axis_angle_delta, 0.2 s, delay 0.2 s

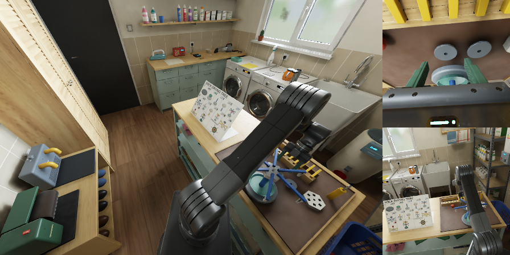R 370 -437 73, -28 38 -88, -81 -59 0, 70. Base. Camera -86 8 712, 73 10 -68, 13 -99 0

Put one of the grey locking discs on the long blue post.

position: -0.3 0.4 -2.0; rotation: 0.31 -0.25 -0.92 0.6
base: 0.0 0.0 0.0
